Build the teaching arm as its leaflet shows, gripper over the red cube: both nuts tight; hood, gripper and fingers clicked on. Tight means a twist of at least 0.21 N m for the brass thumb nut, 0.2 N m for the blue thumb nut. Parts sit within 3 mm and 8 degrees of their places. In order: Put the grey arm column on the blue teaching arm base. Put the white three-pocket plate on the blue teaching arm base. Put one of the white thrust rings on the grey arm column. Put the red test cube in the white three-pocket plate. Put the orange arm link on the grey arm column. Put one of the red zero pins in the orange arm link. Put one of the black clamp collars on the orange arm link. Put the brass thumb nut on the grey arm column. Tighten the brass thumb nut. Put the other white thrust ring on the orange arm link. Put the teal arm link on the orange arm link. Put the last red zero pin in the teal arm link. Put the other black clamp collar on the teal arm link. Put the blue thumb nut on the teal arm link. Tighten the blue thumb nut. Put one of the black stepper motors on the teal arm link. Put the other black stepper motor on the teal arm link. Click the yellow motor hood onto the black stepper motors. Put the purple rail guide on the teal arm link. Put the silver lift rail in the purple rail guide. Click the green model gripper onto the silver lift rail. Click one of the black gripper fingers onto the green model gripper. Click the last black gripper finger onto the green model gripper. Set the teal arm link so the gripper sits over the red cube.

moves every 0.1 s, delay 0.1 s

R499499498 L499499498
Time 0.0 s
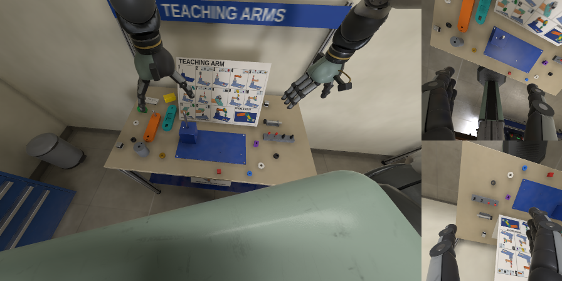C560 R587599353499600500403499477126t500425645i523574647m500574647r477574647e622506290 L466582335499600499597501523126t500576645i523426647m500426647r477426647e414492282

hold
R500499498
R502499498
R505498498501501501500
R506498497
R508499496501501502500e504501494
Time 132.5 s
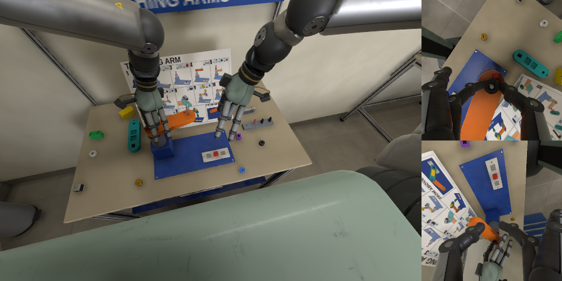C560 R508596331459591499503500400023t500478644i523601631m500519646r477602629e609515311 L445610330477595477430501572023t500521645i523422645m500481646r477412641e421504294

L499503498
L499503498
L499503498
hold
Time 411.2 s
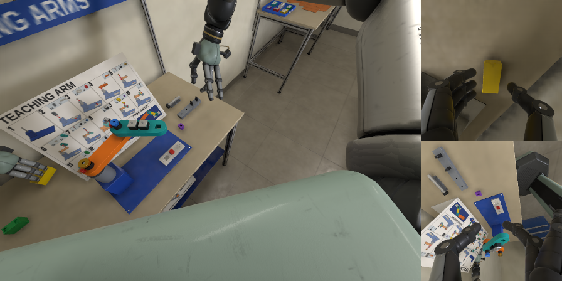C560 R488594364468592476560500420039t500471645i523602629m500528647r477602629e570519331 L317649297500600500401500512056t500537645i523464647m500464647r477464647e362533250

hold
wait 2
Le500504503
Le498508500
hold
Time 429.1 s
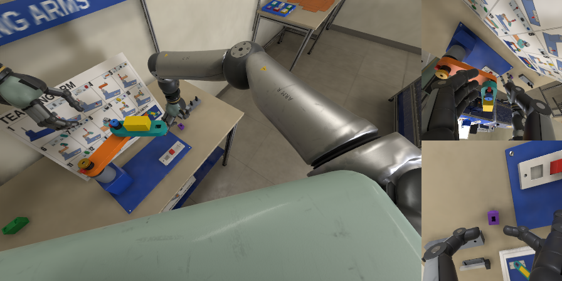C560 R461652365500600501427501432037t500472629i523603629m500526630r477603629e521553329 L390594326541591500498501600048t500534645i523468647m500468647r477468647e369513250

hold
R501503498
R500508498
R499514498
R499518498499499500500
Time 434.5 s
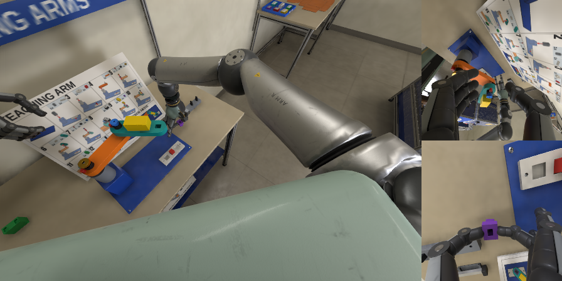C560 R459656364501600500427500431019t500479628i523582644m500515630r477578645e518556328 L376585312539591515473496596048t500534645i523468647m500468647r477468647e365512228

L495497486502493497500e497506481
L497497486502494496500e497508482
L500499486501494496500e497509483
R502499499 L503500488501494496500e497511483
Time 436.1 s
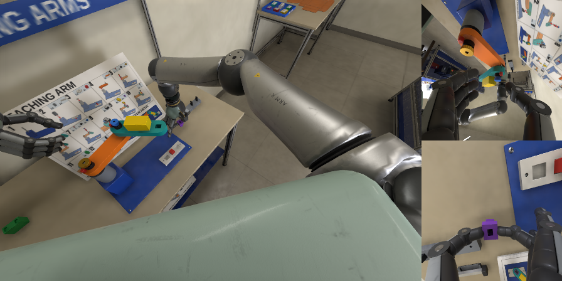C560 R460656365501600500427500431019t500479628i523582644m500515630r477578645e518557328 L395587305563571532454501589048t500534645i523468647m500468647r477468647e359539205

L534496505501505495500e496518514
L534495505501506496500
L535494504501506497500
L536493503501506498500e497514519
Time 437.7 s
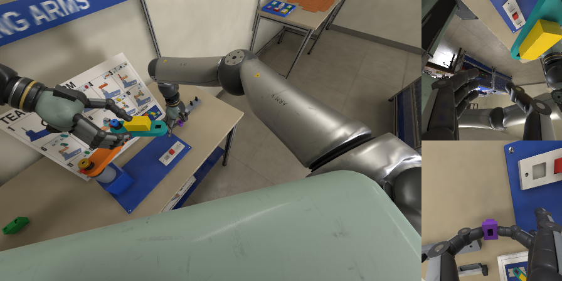C560 R459656364501600500427500431019t500479628i523582644m500515630r477578645e518557328 L445579304568573506490501599048t500534645i523468647m500468647r477468647e357543235

L513499492500504506500e504484512
L511499491500503507500e504484511
L509500491500503507500e505483510
L507500492500502507500e505483508
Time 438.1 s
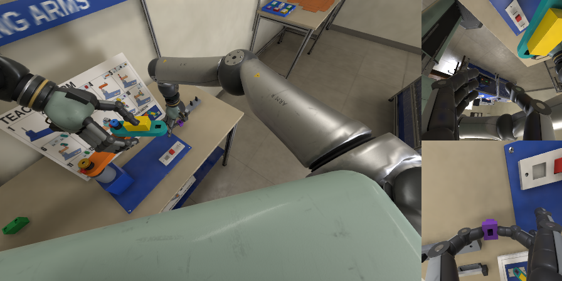C560 R459656364501600500427500431019t500479628i523582644m500515630r477578645e518557328 L450579301560580502496501600048t500534645i523468647m500468647r477468647e359536240

L506500493500502506500e505485507
L504500493500501506500e505485505
L503501493500501506500e505484504
Rm500488493 L502501494500501506500e505485504
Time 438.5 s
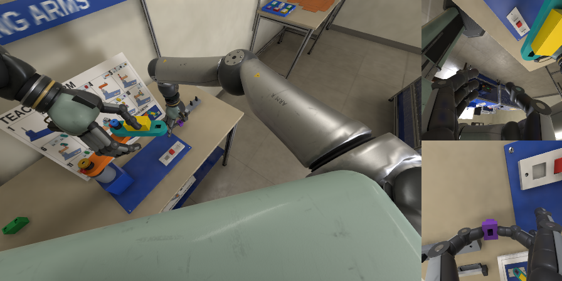C560 R459656364501600500427500431019t500479628i523582644m500515630r477578645e518557328 L451580298552585501498500600048t500534645i523468647m500468647r477468647e361529242

L502501495500501505500e505487504
L501500495500500505500e504489503
L501500495500500504500e504491502
L501500495500500504500e504490501
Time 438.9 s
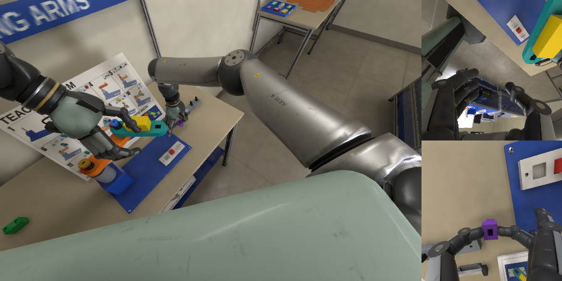C560 R459656364501600500427500431019t500479629i523582644m500515630r477578645e518557328 L451580296546589501498500600048t500534645i523468647m500468647r477468647e363523243

L500500496500500503500e504492501
L500500497500500503500e503494502
Le502495501
L501499499500500501500
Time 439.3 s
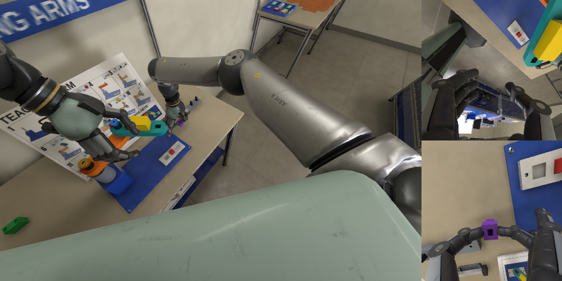C560 R459656364501600500427500431019t500479629i523582644m500515630r477578645e518556328 L451581295542591500499500600048t500534645i523468647m500468647r477468647e364520243

L501499498500500501500
hold
hold
R502498499 L501500500
R502493499500499500500 L497501502
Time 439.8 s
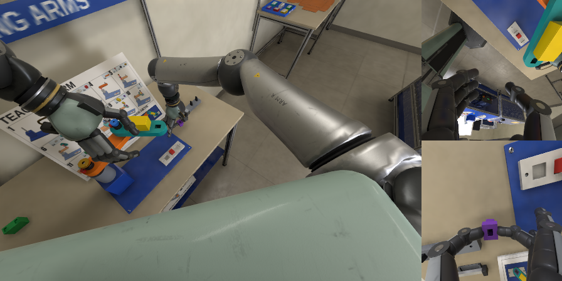C560 R459656364501600500427500431019t500479629i523582644m500515630r477578645e518557328 L450581295541591500498500600048t500534645i523468647m500468647r477468647e364518243

R501487499500498501500 L492501504
R501479498500496501500 L485502507
R502471498500495500500 L479504511
R501460499500493500500e501470500 L470506515
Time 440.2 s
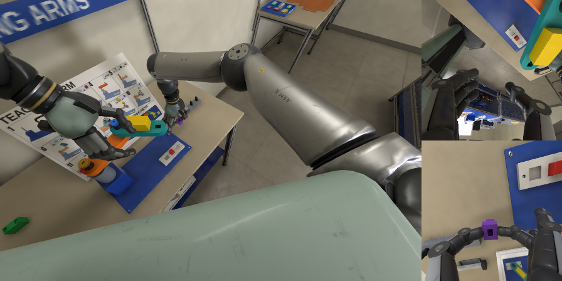C560 R459651364500600500430500429019t500479629i523582644m500515630r477578645e520553329 L446582297541591500499500600048t500534645i523468647m500468647r477468647e364520242

R501453498500490500500e500462498 L464508519
R501448498499487500500e499459495 L459509521
R501445498499486500500e497459492 L456509522501500501500
R501444498499485500500e496461489 L456509523e502497503
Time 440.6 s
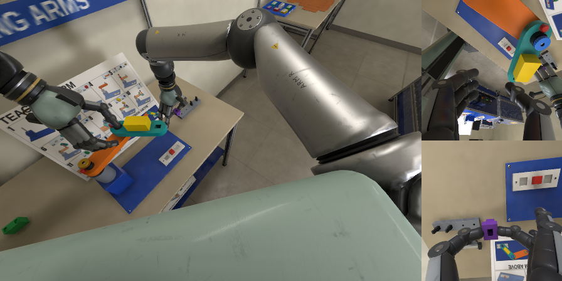C560 R459631364500600499441500419019t500479629i523582644m500515630r477578646e522537329 L430585305542591500499501600048t500534645i523468647m500468647r477468647e362524240

R500444496499484500500e495460485 L456509523e504492506
R500445489499484500500e496461484 L456508523e505493510
R498448481500484500500e499463484 L458508522
R496460468500484500500e503465483 L463507519
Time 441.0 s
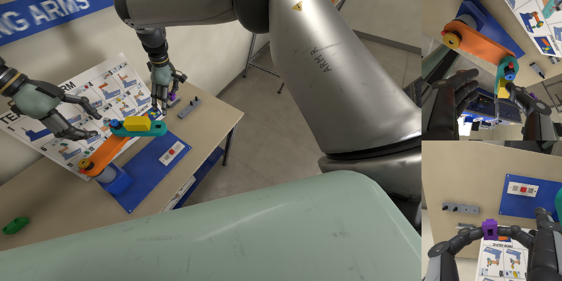C560 R459607362500600499462499407019t500479629i523582644m500515630r477578646e522518323 L410589315542591500499500600048t500534645i523468647m500468647r477468647e363522241

R494471456499484500500e505469485 L467506517
R494485450499486500500 L474505513
R493494449499487500500 L480503511
R495502454499489500500 L487502508500500502500
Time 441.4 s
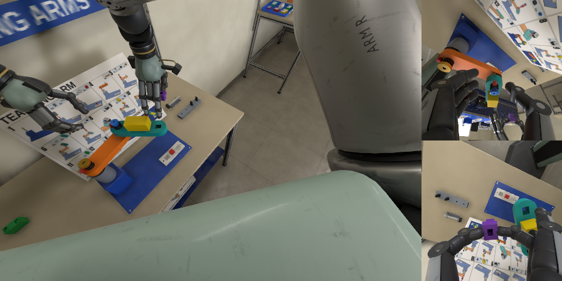C560 R456594345500600499485499401019t500479629i523582644m500515630r477578646e526505318 L395593323542591500499500600048t500534645i523468647m500468647r477468647e365521247

R495505461499491500500 L492501505
R497510471499493500500 L496500502
R498514482500495500500
R500513491500497500500
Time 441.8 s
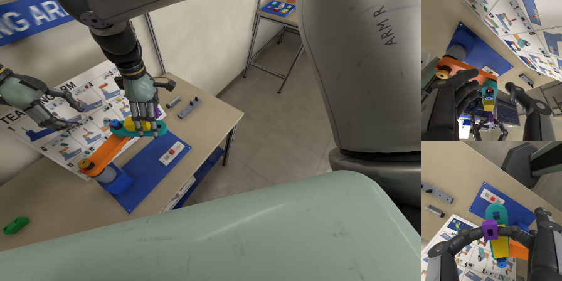C560 R454596328501600498499498400019t500479629i523582644m500515630r477578646e526504318 L391594326541591500499500600048t500534645i523468647m500468647r477468647e366520250

R501510497499498501500 L502499499
R502506499
hold
hold
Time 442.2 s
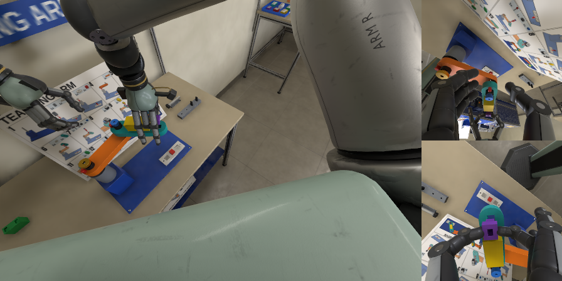C560 R453601326501600497503497400019t500479629i523582644m500515630r477578646e526507319 L391594326541591500499500600048t500534645i523468647m500468647r477468647e366520250

hold
hold
hold
hold
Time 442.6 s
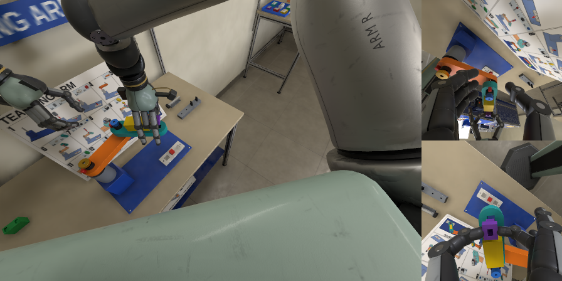C560 R453601326500600497503497400019t500479629i523582644m500515630r477578646e526507319 L391594326541591500499500600048t500534645i523468647m500468647r477468647e366520250

hold
hold
R502499500
hold
hold
R501499499
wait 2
R502500499499500501500
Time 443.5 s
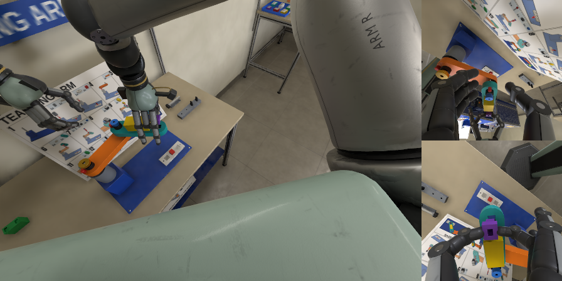C560 R453601326500600497503497400019t500479629i523582644m500515630r477578646e526507319 L391594326541591500499500600048t500534645i523468647m500468647r477468647e366520250

R502501499497499503500
R502502499493499507500
R502503500490500509500
R502503500490500509500
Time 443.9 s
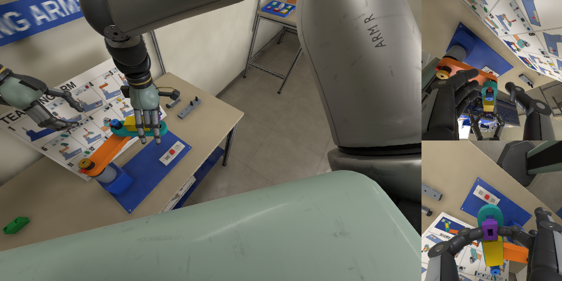C560 R453602326494599490504490401019t500479629i523582644m500515630r477578646e530509322 L391594326541591500499500600048t500534645i523468647m500468647r477468647e366520250

R502503499491500508500
R501502498493500506500
R500501499495500505500
R500502499
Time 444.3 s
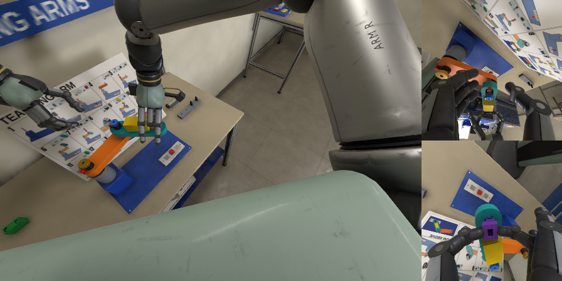C560 R453603326484596478506478403019t500479629i523582644m500515630r477578646e538515328 L390594326541591500499500600048t500534645i523468647m500468647r477468647e366520250

R502503499
R502503499
R502502499
R503501500
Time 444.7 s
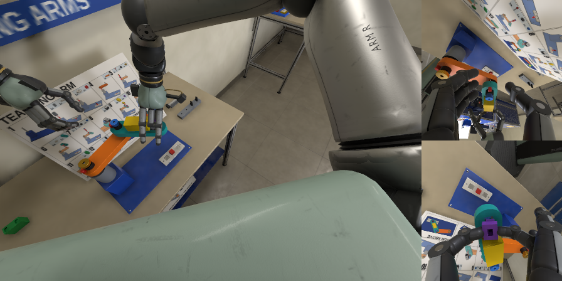C560 R453605326482596477506477403019t500479629i523582644m500515630r477578646e540517329 L390594326541591500499500600048t500534645i523468647m500468647r477468647e366520250

R503500501
R504500501
R504499501501500499500
R502499500504500497500
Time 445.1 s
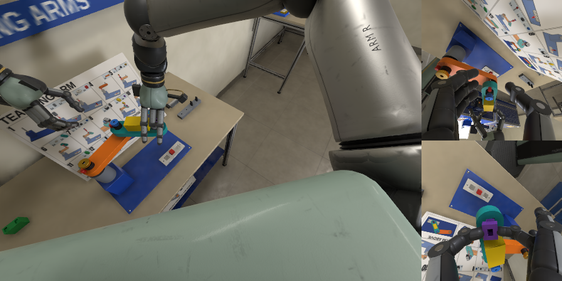C560 R454605327482596477506477403019t500479629i523582644m500515630r477578646e541517329 L390594326541591500499500600048t500534645i523468647m500468647r477468647e366520250

R500500498507500494500e481488489
R499500496510500492500
R499500496511500492500
R499500496511500492500
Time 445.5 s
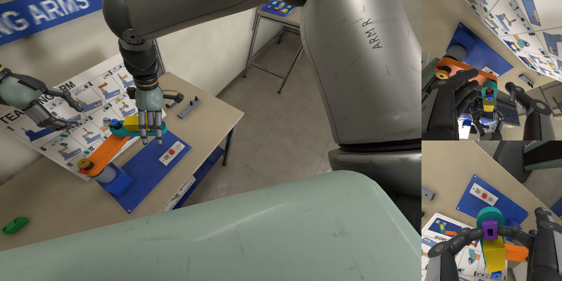C560 R453605326491599488504488401019t500479629i523582644m500515630r477578646e534512325 L390593326541591500499500600048t500534645i523468647m500468647r477468647e366520250

R500501497510500492500
R500502498506500495500
hold
R502501499
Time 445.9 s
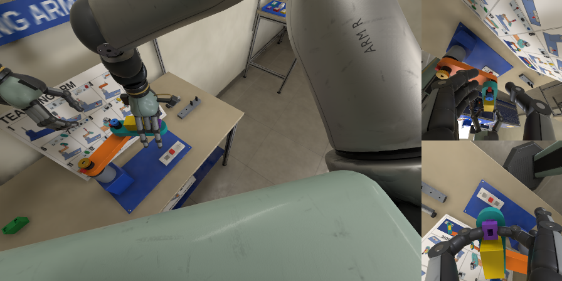C560 R453606326500600500504500400019t500479629i523582644m500515630r477578646e525508320 L391593326541591500499500600048t500534645i523468647m500468647r477468647e366520250

R502500499
hold
hold
hold
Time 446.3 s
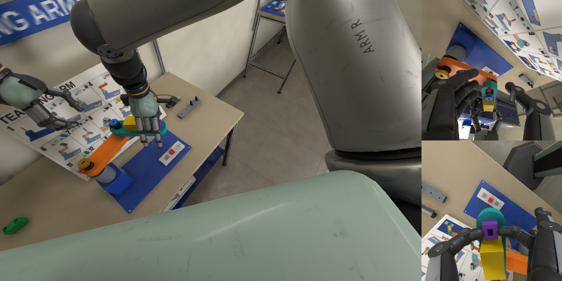C560 R453606326500600499504499400019t500479629i523582644m500515630r477578646e525509320 L391593326541591500499500600048t500534645i523468647m500468647r477468647e366520250

hold
hold
hold
R502503499
R501506498
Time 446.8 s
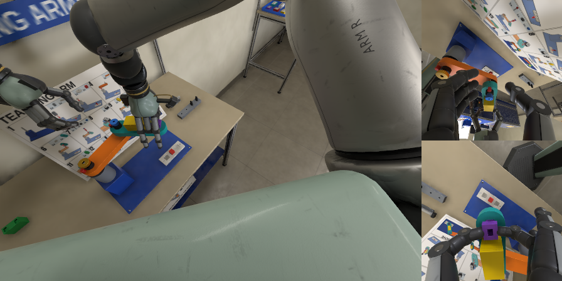C560 R453606326500600499504499400019t500479629i523582644m500515630r477578646e525508320 L391593326541591500499500600048t500534645i523468647m500468647r477468647e366520250

R501507498
R501505499
R501503499
hold
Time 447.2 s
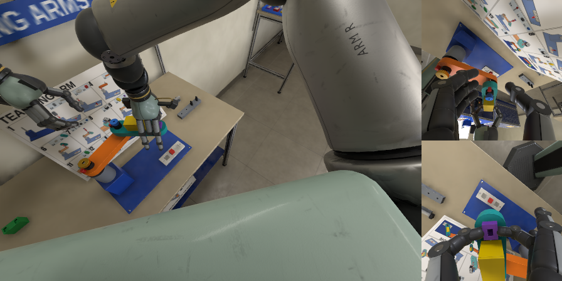C560 R453609326500600499504499400019t500479629i523582644m500515630r477578646e524510320 L391593326541591500499500600048t500534645i523468647m500468647r477468647e366520250

hold
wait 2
Rt500504499m500494497
Rt500500501m500499500
Rt500499500m500501500
